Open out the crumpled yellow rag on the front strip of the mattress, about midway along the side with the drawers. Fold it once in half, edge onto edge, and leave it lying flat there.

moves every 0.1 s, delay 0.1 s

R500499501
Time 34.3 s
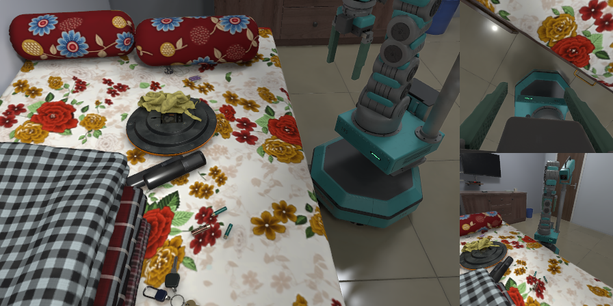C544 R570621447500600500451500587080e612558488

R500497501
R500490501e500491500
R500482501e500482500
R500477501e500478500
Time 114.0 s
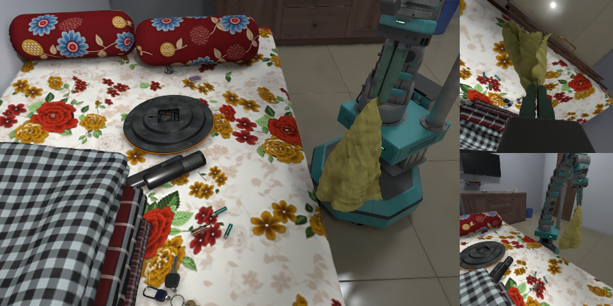C544 R569600386484594470558484420002e606553458

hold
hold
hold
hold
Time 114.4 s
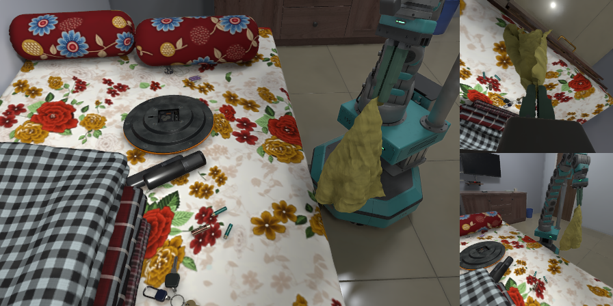C544 R569600386484594470558484420002e606553458

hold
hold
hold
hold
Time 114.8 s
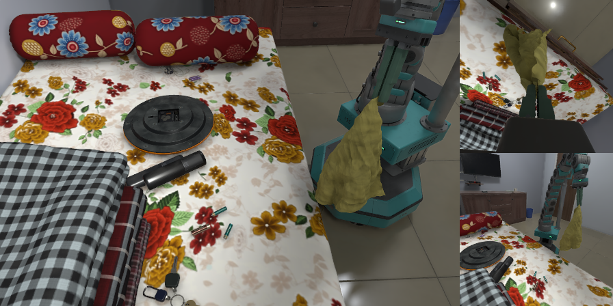C544 R569600386484594470558484420002e606553458

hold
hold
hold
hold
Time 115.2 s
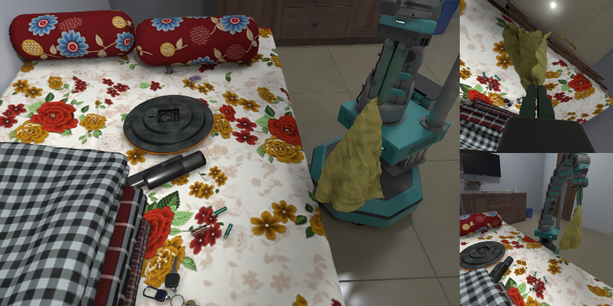C544 R569600386484594470558484420002e606553458

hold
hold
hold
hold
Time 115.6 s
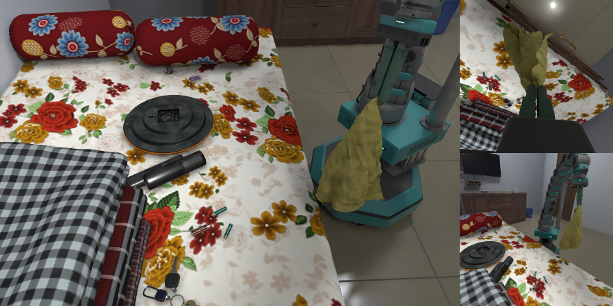C544 R569600386484594470558484420002e606553458

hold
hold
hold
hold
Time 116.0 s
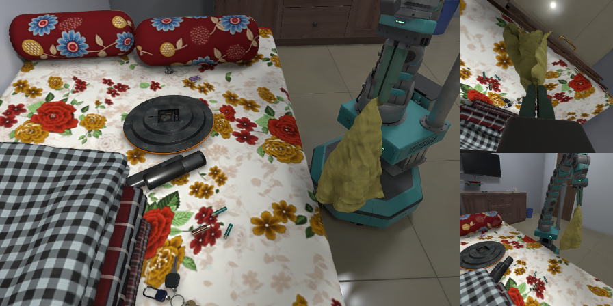C544 R569600386484594470558484420002e606553458

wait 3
R496503499500502499500
R491509497499505499500
R482518493498509498500
R475524490497512497500
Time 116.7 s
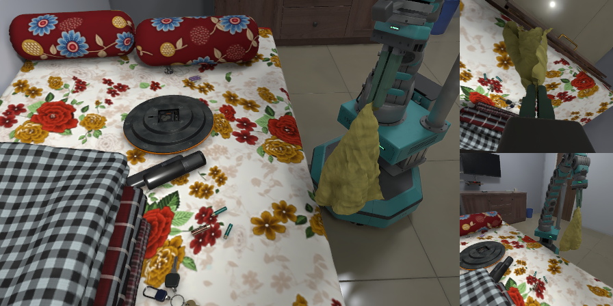C544 R566603385484594471553483417002e605554457

R469529487497515497500
R467532487497517496500
R467532486496517496500
R466532486496518497500
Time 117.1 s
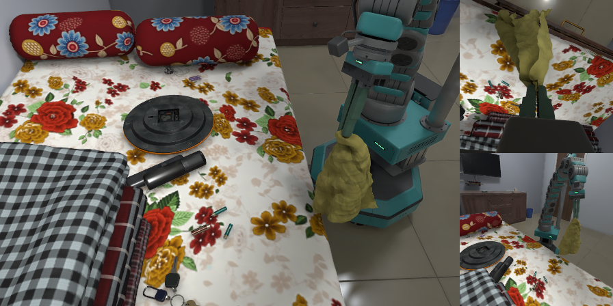C544 R553617379483594471531477408002e597560451

R466533487497518497500
R466533486497517497500
R467532486496517496500
R467532486496518496500
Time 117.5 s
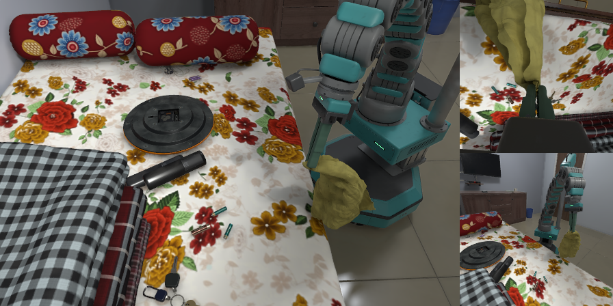C544 R538632372481594472505473404002e587569443

R466533486497518497500
R467531487497517497500e481534476
R469530492496517496500
R473525500497516497500
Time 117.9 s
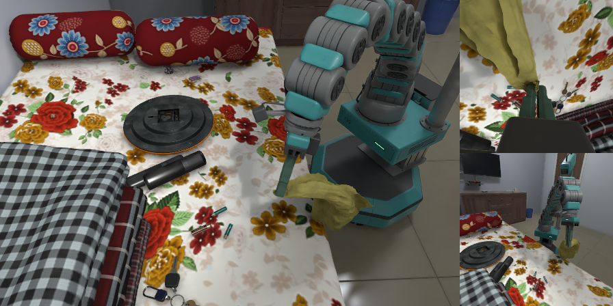C544 R523646366481594473478469408002e577582433

R480517515502504498500
R488507528506491498500
R492502540507485497500
R495499546508484496500
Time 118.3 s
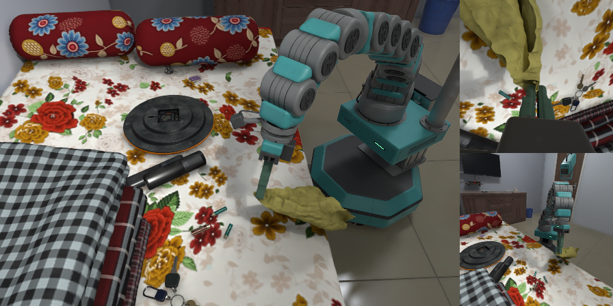C544 R515653374484596477476474406002e570588433

R496498549509484496500
R496499548509484497500
R496499549509484497500
R496498549509484497500
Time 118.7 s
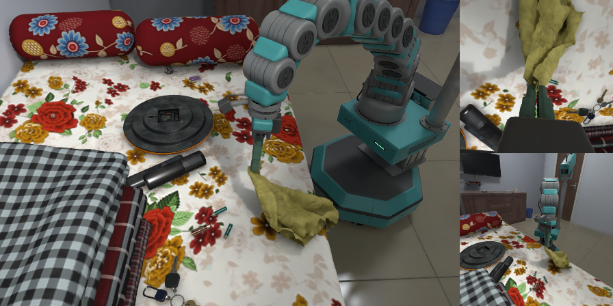C544 R513653395493599486499486401002e565584444

R495498548509484497500
R494501547509485497500
R493510547507490497500
R491519545504496498500
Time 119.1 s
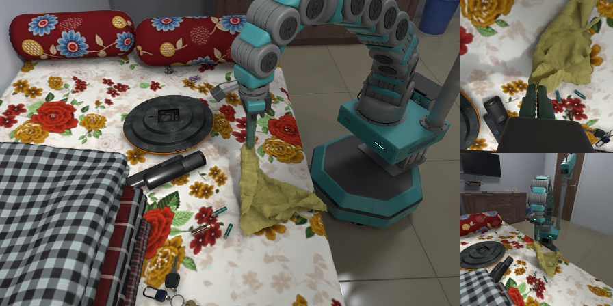C544 R511654416499600497521498402002e561581453

R488526543502500499500
R487531540501503500500
R486533539500505500500
R487534538500505500500
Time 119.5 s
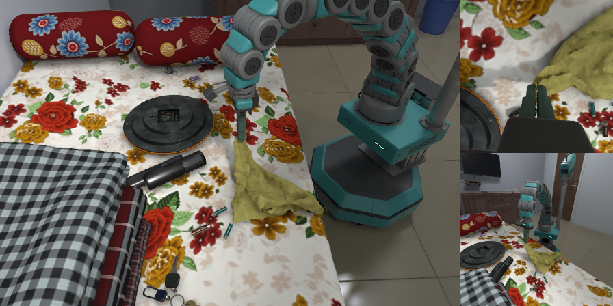C544 R506667434501600500519500402002e556582465

R487534538500505501500
R487534538500505501500
R488531536500504500500
R489528532500503500500
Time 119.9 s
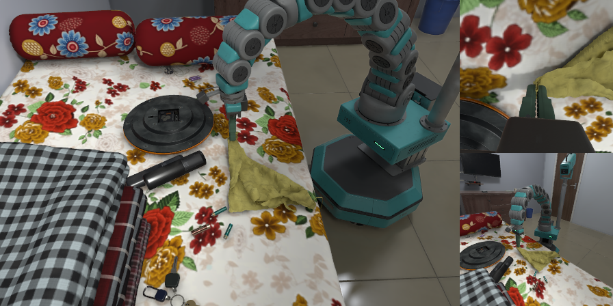C544 R500682450500600500512500401002e550587477

R493520524500503501500
R495511515500502501500
R498505507
hold
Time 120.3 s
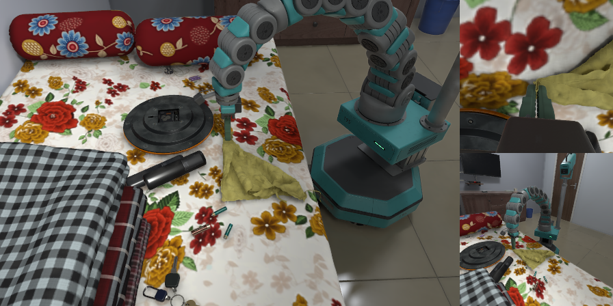C544 R497690459500600500508500400002e545592484

hold
hold
hold
hold
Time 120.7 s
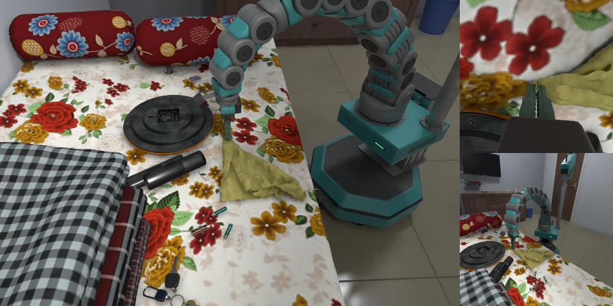C544 R497690459500600500508500400002e545592484

hold
hold
hold
hold
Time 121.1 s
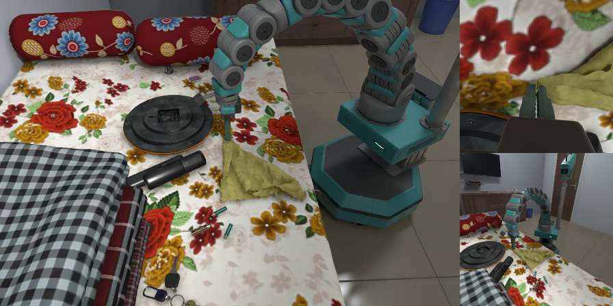C544 R497690459500600500509500400002e545592484

hold
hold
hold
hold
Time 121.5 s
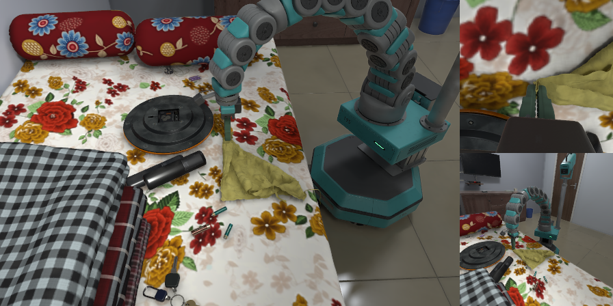C544 R497690459500600500509500400002e545592484

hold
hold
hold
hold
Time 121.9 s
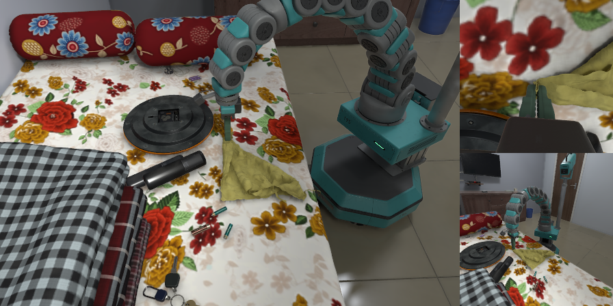C544 R497690459500600500509500400002e545592484

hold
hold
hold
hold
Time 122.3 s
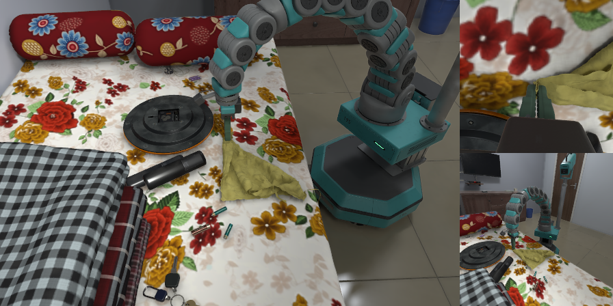C544 R497690459500600500509500400002e545592484

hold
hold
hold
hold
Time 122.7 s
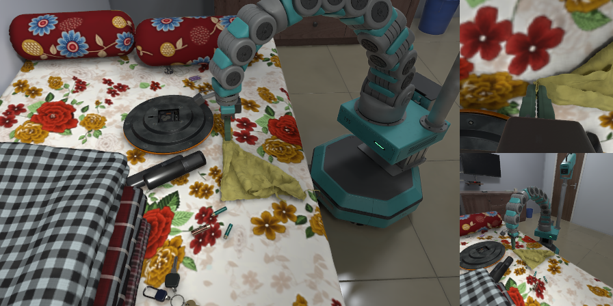C544 R497690459500600500509500400002e545592484

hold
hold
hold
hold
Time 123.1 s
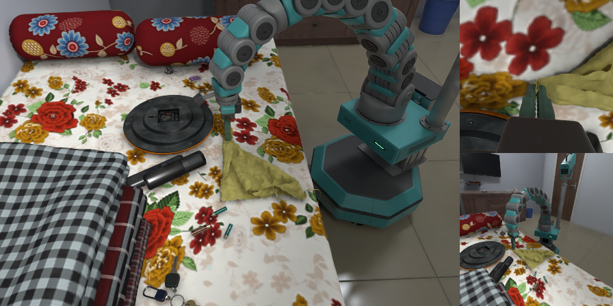C544 R497690459500600500509500400002e545592484

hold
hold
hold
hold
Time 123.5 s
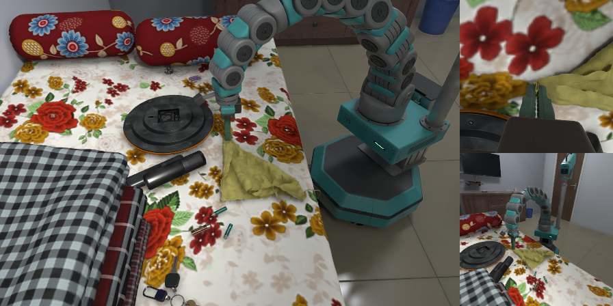C544 R497690459500600500509500400002e545592484

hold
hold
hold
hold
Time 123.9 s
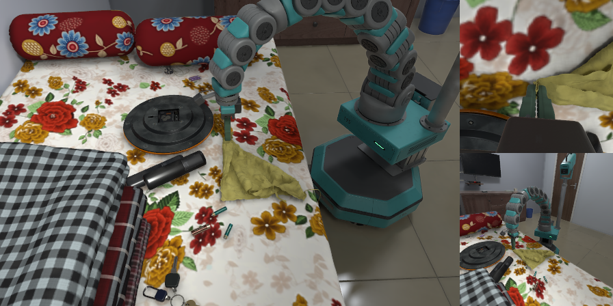C544 R497690459500600500509500400002e545592484

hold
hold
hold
R501499500500500500524
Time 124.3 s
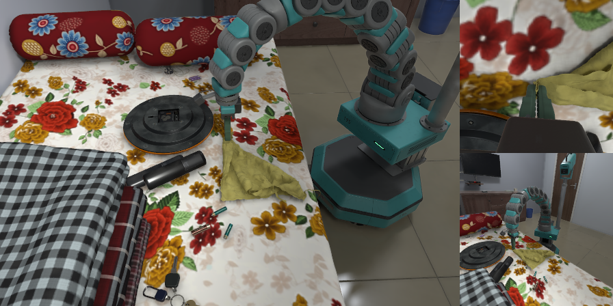C544 R497690459500600500509500400002e545592484

hold
hold
R500499501
hold
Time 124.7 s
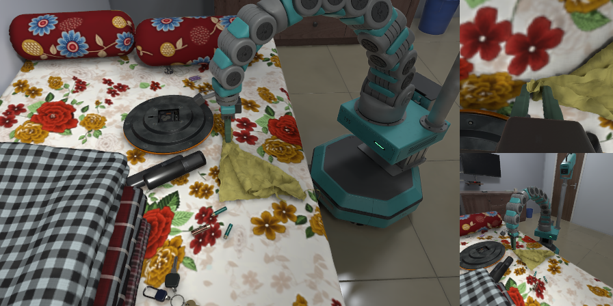C544 R497690459500600500509500400022e545592484

hold
hold
hold
hold
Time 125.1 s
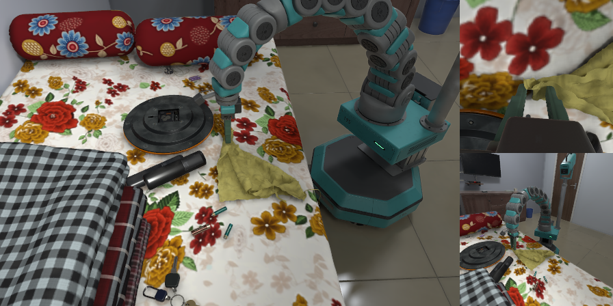C544 R497690459500600500509500400026e545592484

hold
hold
R500494500
R500486500
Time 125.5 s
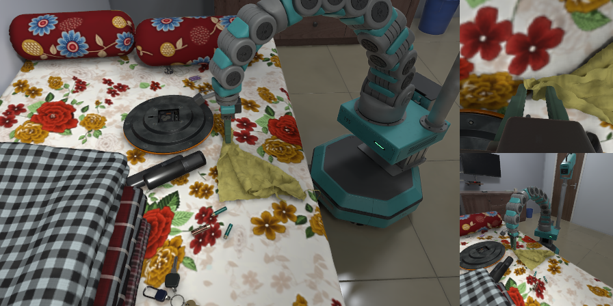C544 R497690459500600500509500400026e545592484

R501475496500501501500
R500468492499503501510
R500468487499508501500
R500473484499514500518
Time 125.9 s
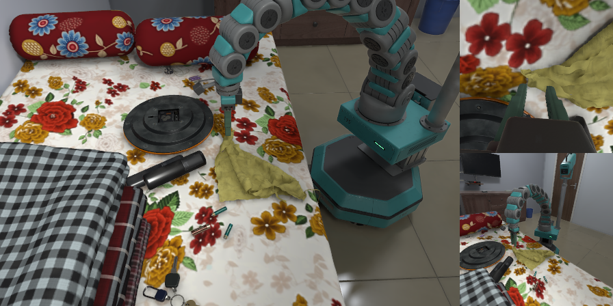C544 R497679457499600499505499400026e548587483

R501476480499516500500
R501477477499517501527
R501476476499517501500
R500477476499517500530
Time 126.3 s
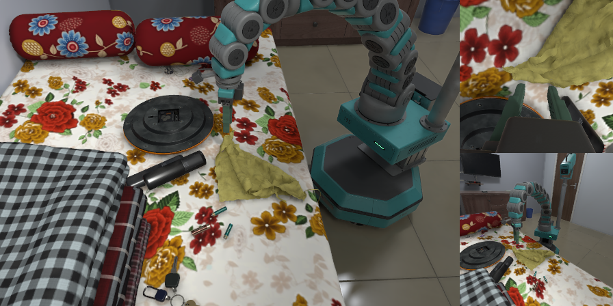C544 R497668447498600498480498402036e551583477

R500477475499517501500
R501477476499516501521
R501477476498516501500
R500478477498517501510e503505477
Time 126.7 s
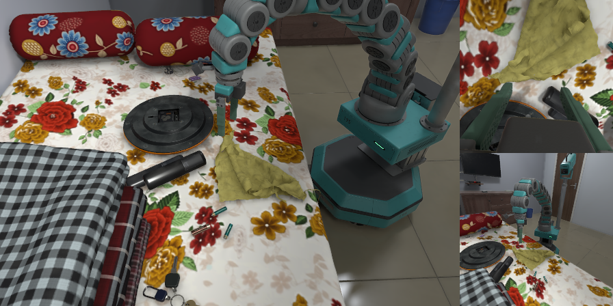C544 R497658436496600498457496410071e553581468

R500480478499516501500
R501483481499513500503
R500486487499509500500
R501492493500506500500
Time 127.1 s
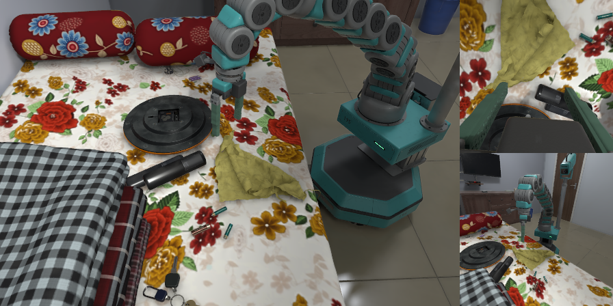C544 R497650427495600497438494422080e554583459

Re499500497
R500499500
R500499501
hold
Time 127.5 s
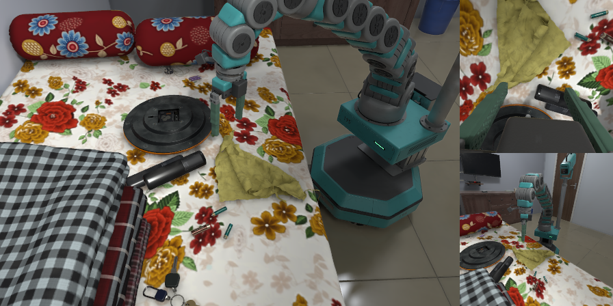C544 R497649426495600497435494424080e554583456

hold
hold
hold
hold
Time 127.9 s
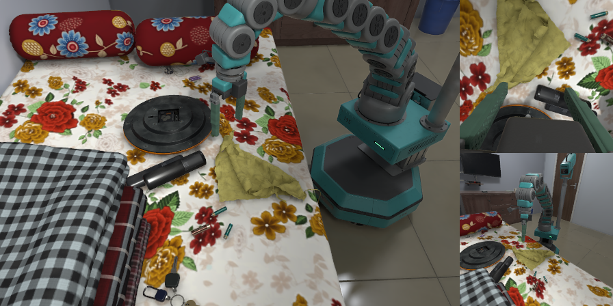C544 R497649425495600497435494424080e554583456

hold
hold
hold
hold
R501502500500502500500
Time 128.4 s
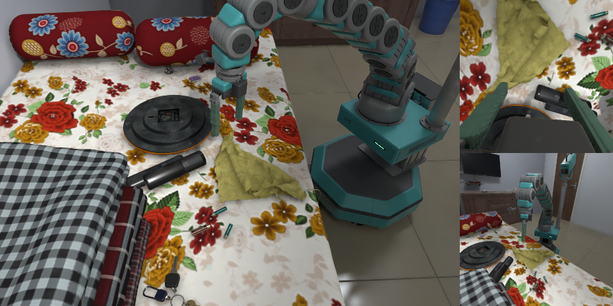C544 R497649425495600497435494424080e554583456

R503505499500504500500
R505511497500507499500
R507516495500511499500
R509521493500514499500
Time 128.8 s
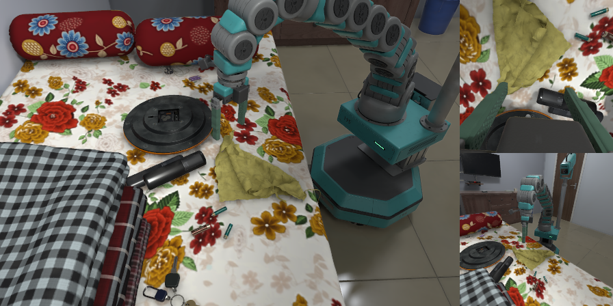C544 R499653424495600498429495430080e554584456

R511524492500515499500
R511524492500516499500
R512524492500516498500
R511524492500515498500
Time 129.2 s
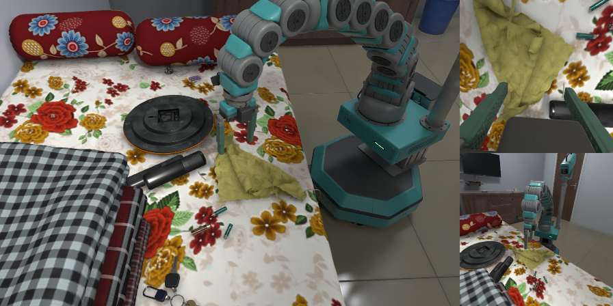C544 R503664420497600499415497448080e555586455

R511524492500515499500
R510522493500514499500
R508518494499512499500
R506512496499509499500
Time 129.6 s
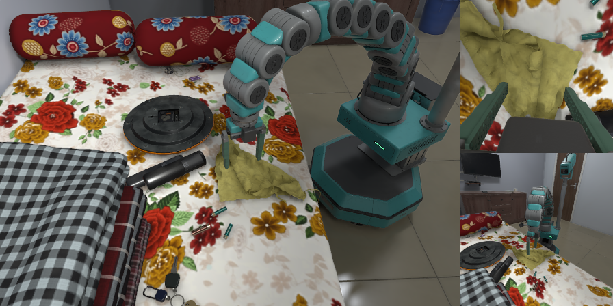C544 R508675417499600500405499468080e556589453

R504507498500505499500
R502503499500502500500
hold
hold
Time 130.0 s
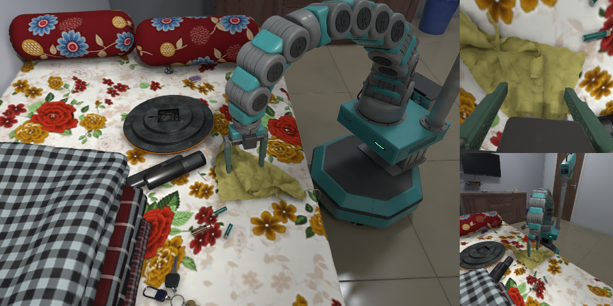C544 R509678415500600500403500475080e556591452

hold
R501504499500499500493
R501509497500497500481
R501514495500496500500
R501517493500495500469
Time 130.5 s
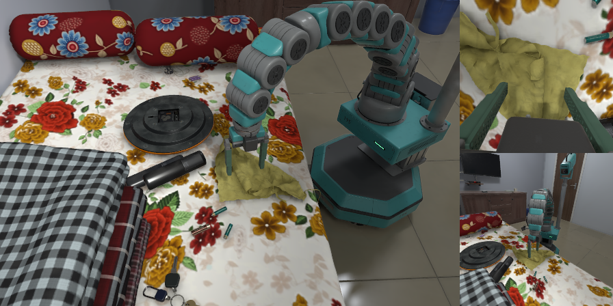C544 R509680415500600500404500473080e555592451

R502519492500494499500
R502519493500494499473
R501515495499495500500
R501510496499497500500
